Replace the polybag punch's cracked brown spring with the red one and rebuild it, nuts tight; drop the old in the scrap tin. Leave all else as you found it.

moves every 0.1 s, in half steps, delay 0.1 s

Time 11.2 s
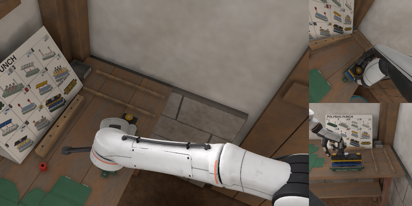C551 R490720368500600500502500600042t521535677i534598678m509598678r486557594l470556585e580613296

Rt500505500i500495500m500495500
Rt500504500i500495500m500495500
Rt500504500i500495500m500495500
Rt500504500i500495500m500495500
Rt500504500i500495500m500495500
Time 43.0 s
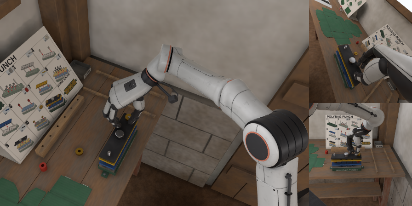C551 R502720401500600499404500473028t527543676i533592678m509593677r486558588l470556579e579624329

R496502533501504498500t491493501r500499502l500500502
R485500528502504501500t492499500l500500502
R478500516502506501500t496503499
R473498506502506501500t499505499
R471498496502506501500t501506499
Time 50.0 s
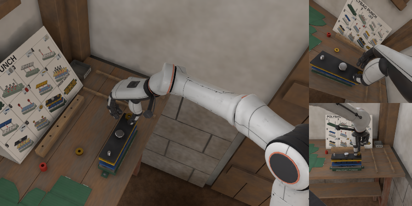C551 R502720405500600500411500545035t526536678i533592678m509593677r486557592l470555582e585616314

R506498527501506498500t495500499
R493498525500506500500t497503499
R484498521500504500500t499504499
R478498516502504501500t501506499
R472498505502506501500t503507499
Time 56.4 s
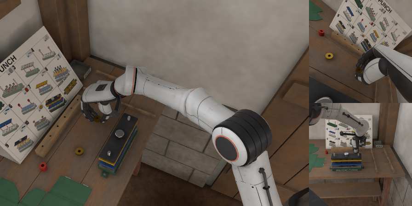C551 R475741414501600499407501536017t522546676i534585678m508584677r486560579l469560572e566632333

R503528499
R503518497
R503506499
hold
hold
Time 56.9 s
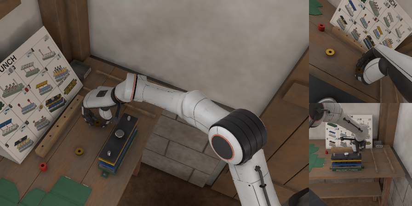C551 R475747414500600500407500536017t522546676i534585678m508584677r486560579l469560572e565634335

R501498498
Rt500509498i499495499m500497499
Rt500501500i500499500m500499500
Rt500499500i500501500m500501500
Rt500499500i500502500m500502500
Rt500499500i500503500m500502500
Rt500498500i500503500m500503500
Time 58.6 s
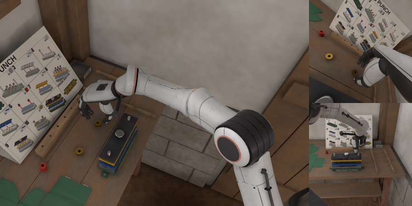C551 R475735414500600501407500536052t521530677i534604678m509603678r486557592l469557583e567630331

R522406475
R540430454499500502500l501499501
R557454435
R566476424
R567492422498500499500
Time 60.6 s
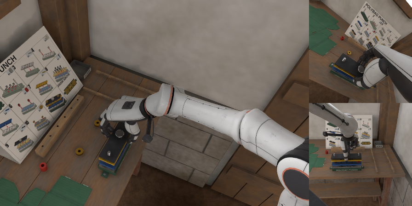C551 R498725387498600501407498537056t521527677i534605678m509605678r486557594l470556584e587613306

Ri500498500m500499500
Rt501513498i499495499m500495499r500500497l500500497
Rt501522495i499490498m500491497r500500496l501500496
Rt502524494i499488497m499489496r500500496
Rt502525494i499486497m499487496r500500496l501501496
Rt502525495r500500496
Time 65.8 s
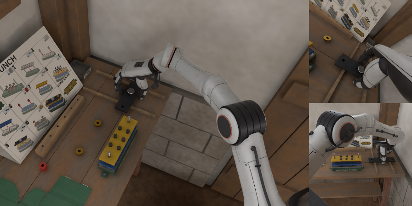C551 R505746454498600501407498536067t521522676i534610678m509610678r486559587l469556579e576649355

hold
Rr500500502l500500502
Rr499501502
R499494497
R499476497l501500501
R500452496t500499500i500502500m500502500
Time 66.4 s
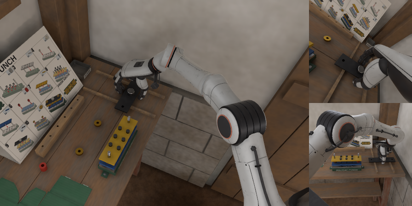C551 R505745454498600501407498536067t521522676i533610678m509610678r486557593l469556584e576649355

R499428478
R496420455
R493422431
R493434416
R490438408
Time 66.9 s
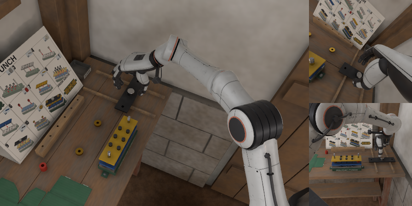C551 R504726444497600502407497537069t521521676i533612678m509612678r486557594l470556585e578637346

R490442408
R490452404
R491466400
R491482396
R491494391
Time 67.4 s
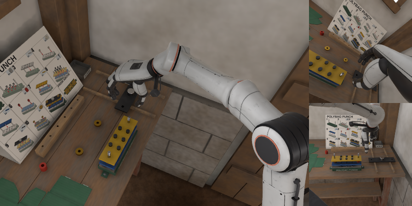C551 R501714418497600502407497537069t521521676i533612678m509612678r486557594l470556585e582621325

R490500389
R490502393
R491512406
R493526422
R498546455
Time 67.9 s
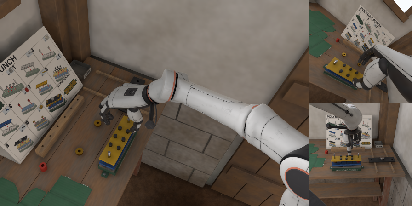C551 R498716391498600502407497537069t521521676i533612678m509612678r486557594l470556585e589613306

R499560482
R500556496
R500540500
R503520499
hold
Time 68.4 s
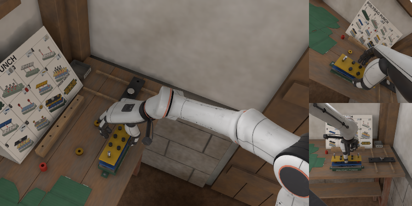C551 R498729387498600501407498536070t521521676i533612678m509612678r486557594l470556585e586613308

R501498498
Rt500503500i500498500m500498500
Rt500505500i500495500m500495500
Rt500505500
Rt500504500i500495500m500495500
Rt500504500i500496500m500495500
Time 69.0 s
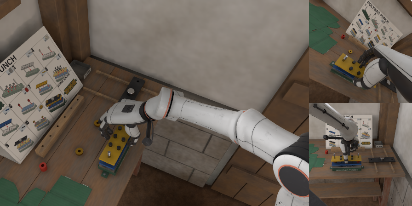C551 R498729387498600501407498536061t521525677i533608678m509608678r486557594l470556585e586614308

Ri500496500m500495500
Rt500504500i501500500m500501500
Rt500508499i500497500m500496499r500501499l500500499
Rt501518496i499491498m500491497r500500496l500500496
Rt502526494i498486497m499486496r500500496l501500496
Rr500500496l501501496
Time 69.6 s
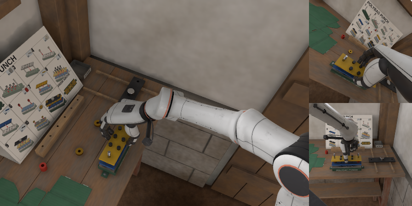C551 R498729387498600501407498536053t522530676i534604678m509604678r486557592l470556583e586614308

Rt502526494i499486497m499486496r500500496l501501496
Ri499486498r500501496
Rr500501496l501501497
Rr500501496l500501497
R501496498
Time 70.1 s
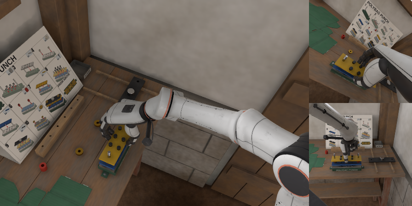C551 R498729387498600501407498536052t521530676i534603678m508603677r486557585l470557577e586614308

R501486498t502527494r500501497l500501497
R501470498
R501452498r499502498l500501498
R501440498
R500438500
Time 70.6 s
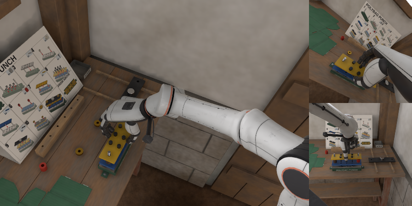C551 R498724387498600501407497536052t521530676i534603678m508603677r486559581l469559573e588613306

R501440503r500502499
R509446515
R519454532
R533472558
R543490580
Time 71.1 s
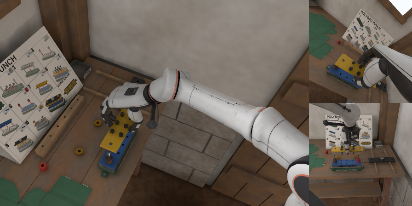C551 R500709390498600501407497536052t521530676i534603678m508603677r486561580l469559572e591612303

R549498592
R551496592
R551496592
R549498592
R551500592
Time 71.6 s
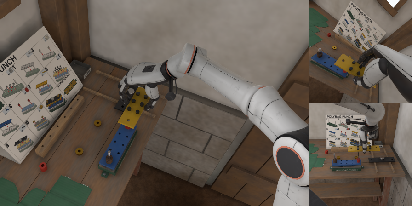C551 R513708415498600500407498536052t521530676i534603678m508603677r486561580l469559572e589616317

R550506590
R543534576
R533566560
R525582548
R521576537
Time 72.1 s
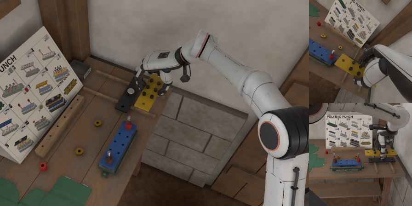C551 R526717437498600500407498536052t521530676i534603678m508603677r486561580l469559572e588625335

R517558527
R510538517
R504518506
hold
hold
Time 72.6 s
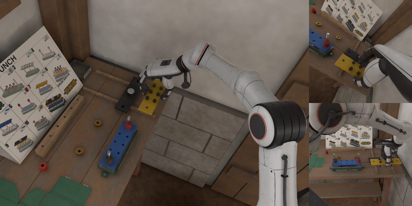C551 R530731445498600500407498536052t521530676i534603678m508603677r486561580l469559572e588632343

hold
hold
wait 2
R499496497m500487497
hold
hold
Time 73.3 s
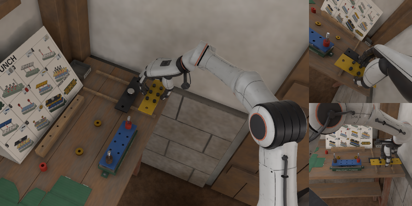C551 R529731445498600501407498536052t521530676i534603678m509603677r486561580l469559572e588631343

hold
R499516497
R499534497
R499540497
R501532498
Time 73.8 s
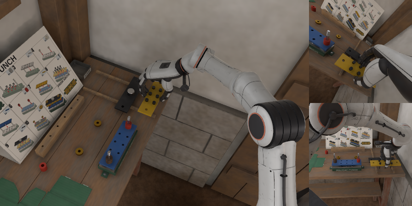C551 R529736444498600501407498536052t521530676i534603678m509603678r486561580l469559572e588633344

R501526498
R501522498
R499518497
R499518497t502521496i499490498m500490497
R499512497t501507499i500497499m500497499
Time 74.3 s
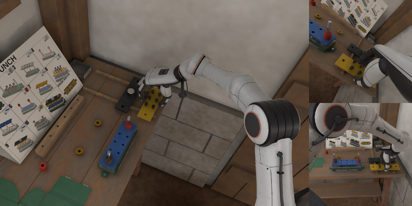C551 R529744445498600501407498536052t521530676i534603678m509603678r486561580l469559572e587635347

Rt500499500i500501500m500501500
Rt500499500i500501500
Rt500499500i500502500m500502500
Rt500498500i500502500m500502500
Rt500495500i500505500m500505500r500499502l500499502
Rt500495500i500505500m500505500r500500505
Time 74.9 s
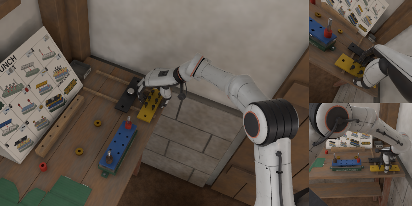C551 R529745445498600501407498536059t521526677i534606678m509607678r486561580l469559572e587636347

Rr500499506l501498507
Rt500499500i500501500r500495506l501499504
Rr500496506l502497505
Rr500499507l501498504
hold
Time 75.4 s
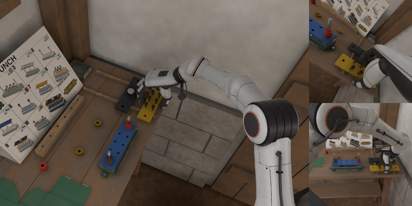C551 R529745445498600501407498536067t521522677i534611678m509611678r486556590l470555580e587636347

Rl500500502
Rl500500502
R501494498
R501474498
R498448495t500503500i500497500m500497500
R483428479t500509500i500492500m500491500
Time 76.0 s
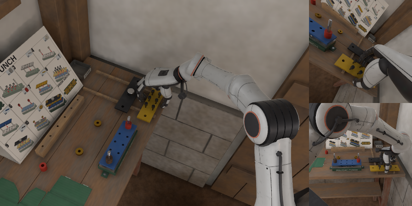C551 R529743445498600501407498536067t521522677i534611678m509611678r486557594l469555584e587635346

R467420461500498500500t500512500i500488500m500488500
R453424442t500511500i500488500m500488500
R445434432t500503500i500495500m500494500
R441438426t500503500i500497500m500497500
R442442429m500498499
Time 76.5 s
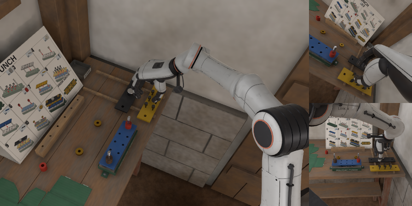C551 R520724433497600502407497536040t521535677i534596678m509596678r486557594l469555584e586625334

R441452426t501512498i499493499m500493498r500500497l501501498
R444466429t500502500i500499500m500499500r500499500l501501501
R455482443m500502501r500500501
R469492460
R485498480
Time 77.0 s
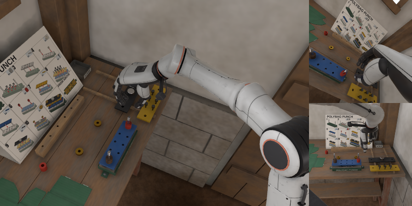C551 R504713415498600502407498536033t522539676i534594678m509594678r486557593l470556584e585618320

Ri500501500
R501498498499502502500
hold
R503498499500500500500
R501498498
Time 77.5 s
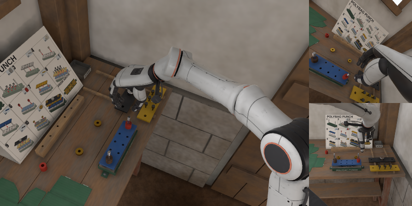C551 R502713413497600501407497537035t521538677i534595678m509595678r486557594l470556585e585618319

hold
R499498493
R495498476
R490498452
R483500425
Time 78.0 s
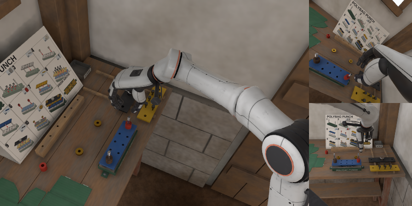C551 R502713410498600501407497536035t521538677i534595678m509595678r486557594l470556585e585617318

R478500405
R475500397
R475498397
R474500395
R477504398
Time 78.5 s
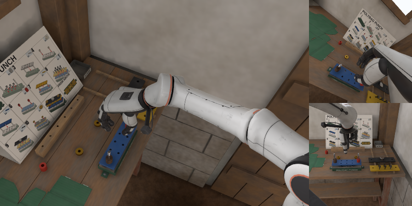C551 R495713384497600502407497537035t521538677i534595678m509595678r486557594l470556585e589612303

R482522418
R487544444
R493562471
R500570489
R501560498
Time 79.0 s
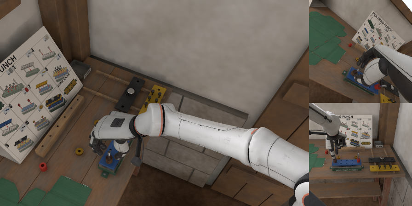C551 R491724368498600501407498537035t521538677i534595678m509595678r486557594l470556585e591611297

R502544501
R502522501
hold
hold
R501498498t500503500i500497500m500497500
Rt500506500i500495500m500495500
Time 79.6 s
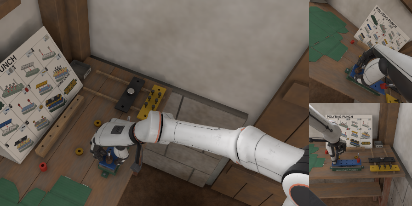C551 R491732368498600501407497536036t521538677i534595678m509595678r486557594l470556585e587612301

Ri500495500m500495500
Rt500505500i500495500m500495500
Rt500504500i500495500m500495500
Rt500504500i500495500m500494500
Rt500505500i500495500m500494500
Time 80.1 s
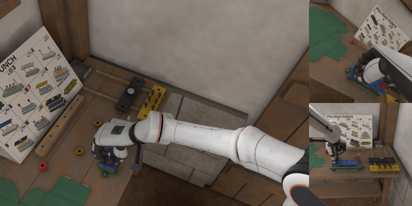C551 R491732368498600501407497536020t522546677i534587678m509587678r486557594l470556585e587612301

Rt499500500i500494500m500499500
Rt500504499i499498499m500498499r500500499l500500499
Rt501508498i499498499m500497498r500500497l500500497
Rt501509497r500500496l501500496
Rr500500496l501501496
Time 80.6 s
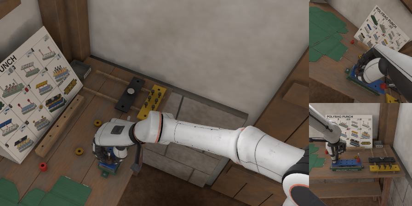C551 R491732368498600501407497536016t521547677i534584678m509584678r486557593l470556584e587612301

Rt501507498i499497498r500500496l501501496
Ri499496498m499496498r500500496l501501497
Rr500501496l500501497
Rr500501496l500501497
Rr499501496l500501497
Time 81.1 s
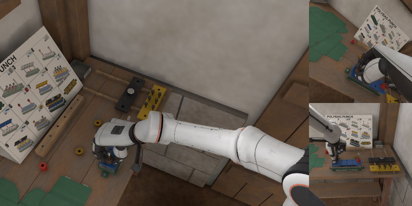C551 R491732368498600501407497536015t522547676i533585678m508584678r486557586l470557577e587612301

Rt500508498r499501496l500501497
Rl500501497
R503498499r500502498l500501498
hold
hold
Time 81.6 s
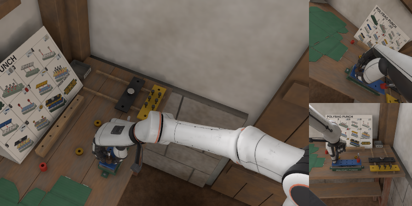C551 R491732368498600501407497536015t521548676i533585678m508584678r486559580l469559573e588612301

Rr499502499
R500492500
R500480500t501509498
R501460498
R501442498i499495499m500496499
R501430498
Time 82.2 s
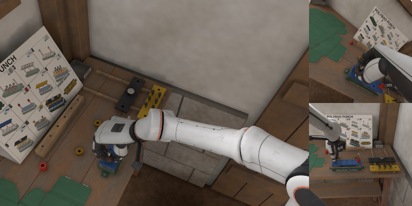C551 R491728368497600501407497536015t521548677i533585678m508584678r485561580l469560572e589611299

R500424500
R490432513t500509497
R470454533
R452478555
R439500569
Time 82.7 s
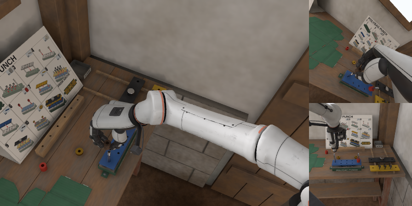C551 R488710372497600501407497536015t521548676i533585678m508584678r485561580l469560572e592611297

R435516574
R435524574
R446542564
R463570540
R480590522
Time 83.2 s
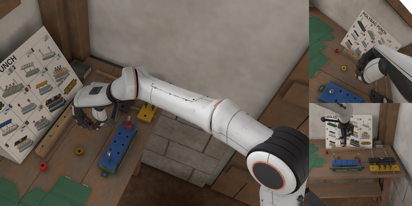C551 R472716391499600500407499536015t521548676i533585678m508584678r485561580l469560572e575619314

R487598514
R492590508
R497578501
R501558498
R503536499
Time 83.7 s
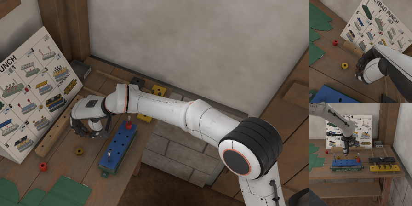C551 R468740395498600500407498536015t521548676i533585678m508584678r485561580l469560572e566627323

R503516499
hold
hold
hold
R501500498t500504499i500497499m500498499
